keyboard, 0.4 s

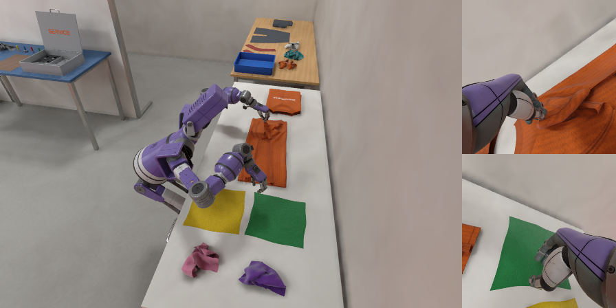R 157 1033 939, 0 100 0, 79 0 -62, 30, tips 15 24 124, 21 69 125, 4 70 125, -12 70 121. L 259 1066 1589, 26 96 -5, -95 27 18, 0, tips 14 -46 125, 22 -49 125, 4 -49 127, -13 -47 121. Base. Camera 1956, 1 66 75, 100 -2 0

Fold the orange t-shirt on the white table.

R> x1 L> a18 f22 w5 k1 l5
